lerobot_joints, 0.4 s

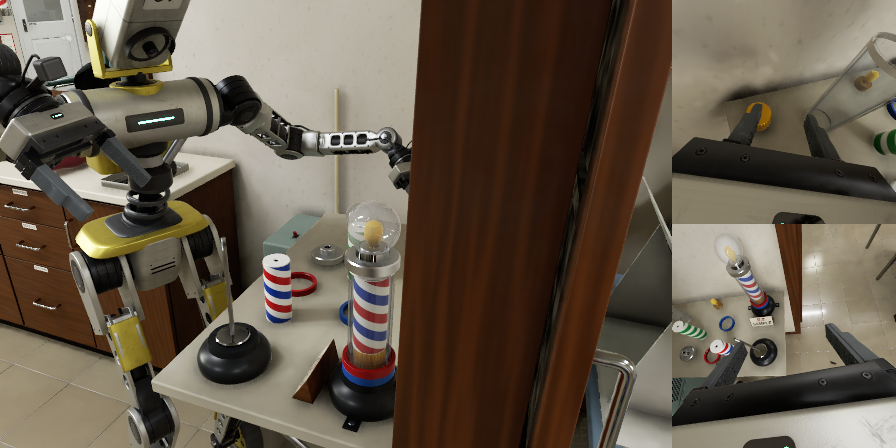R joints 144 67 -121 118 -75 55 15, 461 -209 1167, 58 40 -71, 57 -82 0, 110. L joints 144 134 -129 97 -92 53 -39, 361 581 909, 81 -5 -59, -6 -100 0, 59. Torso joints 411. Base. Camera 1098 -396 1399, -68 60 -42, 66 75 0
{"right_j1.pos": 143.5, "right_j2.pos": 67.3, "right_j3.pos": -120.6, "right_j4.pos": 118.3, "right_j5.pos": -75.2, "right_j6.pos": 54.8, "right_j7.pos": 15.4, "right_grip.pos": 100, "left_j1.pos": 143.7, "left_j2.pos": 133.7, "left_j3.pos": -129.0, "left_j4.pos": 96.9, "left_j5.pos": -92.5, "left_j6.pos": 53.0, "left_j7.pos": -38.6, "left_grip.pos": 54, "t1.pos": 411.4, "forward.pos": 0.0, "left.pos": 0.0, "turn_left.pos": 0.0}

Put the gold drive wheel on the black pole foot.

{"right_j1.pos": 143.5, "right_j2.pos": 67.3, "right_j3.pos": -120.6, "right_j4.pos": 118.3, "right_j5.pos": -75.1, "right_j6.pos": 54.8, "right_j7.pos": 15.3, "right_grip.pos": 100, "left_j1.pos": 153.5, "left_j2.pos": 132.3, "left_j3.pos": -138.4, "left_j4.pos": 83.4, "left_j5.pos": -92.4, "left_j6.pos": 47.0, "left_j7.pos": -44.9, "left_grip.pos": 54, "t1.pos": 411.3, "forward.pos": 0.0, "left.pos": 0.0, "turn_left.pos": 0.0}
